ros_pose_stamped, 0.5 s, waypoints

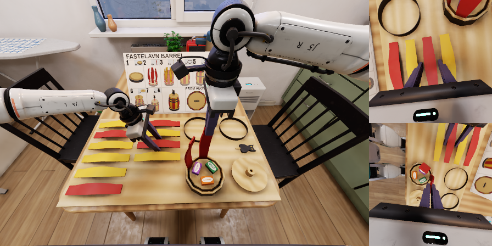R 404 -73 217, 0 0 -100, 100 2 0, 5. L 480 116 28, 1 -34 -94, -100 -2 0, 50. Base. Head 0 49. Camera 148 0 538, 66 0 -75, 0 -100 0
right_pose: {position: {x: 0.4044, y: -0.0735, z: 0.2167}, orientation: {x: -0.700, y: -0.714, z: 0.000, w: 0.000}}
right_gripper: {position: 0.0049}
left_pose: {position: {x: 0.4796, y: 0.1160, z: 0.0279}, orientation: {x: 0.705, y: -0.687, z: 0.125, w: 0.123}}
left_gripper: {position: 0.0496}
base: {forward: 0.0000, left: 0.0000, turn_left: 0.000}
head: {pan: -0.002, tilt: 0.850}

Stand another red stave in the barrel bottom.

right_pose: {position: {x: 0.4043, y: -0.0733, z: 0.1980}, orientation: {x: -0.700, y: -0.715, z: -0.001, w: 0.000}}
right_gripper: {position: 0.0239}
left_pose: {position: {x: 0.4796, y: 0.1160, z: 0.0276}, orientation: {x: 0.705, y: -0.687, z: 0.125, w: 0.123}}
left_gripper: {position: 0.0096}
base: {forward: -0.0002, left: 0.0000, turn_left: 0.000}
head: {pan: -0.005, tilt: 0.850}
